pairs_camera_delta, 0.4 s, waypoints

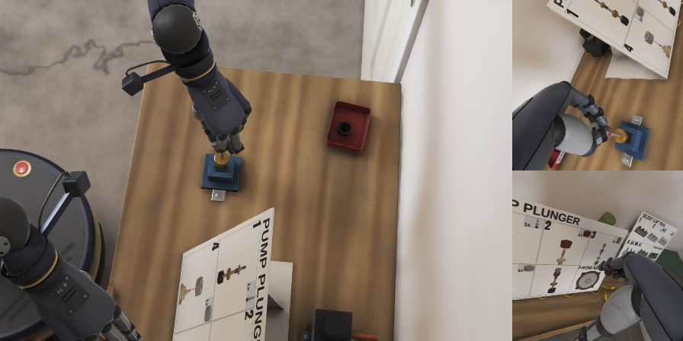R -202 193 1058, -1 40 92, 77 59 -25, 96, tips 15 -12 123, 21 106 124, 4 106 125, -13 107 122, -28 104 102. L -64 -51 1346, -1 39 92, -64 -71 30, 3, tips 18 -39 122, 22 -52 122, 6 -63 125, -10 -41 57, -21 -41 52. Base. Camera 1360, 1 -40 -92

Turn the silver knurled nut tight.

R: position x=+1 y=-1 z=+0 | L: position x=+1 y=-1 z=+0 grip=-3 thumb thumb_x=-5 thumb_y=-7 thumb_z=-3 index index_x=-1 index_y=+1 index_z=-1 middle middle_x=+0 middle_y=+7 middle_z=-3 ring ring_x=-1 ring_y=-1 ring_z=-1 little little_x=+0 little_y=+0 little_z=+0 | base forward=+0 left=+0 turn_left=+0.0
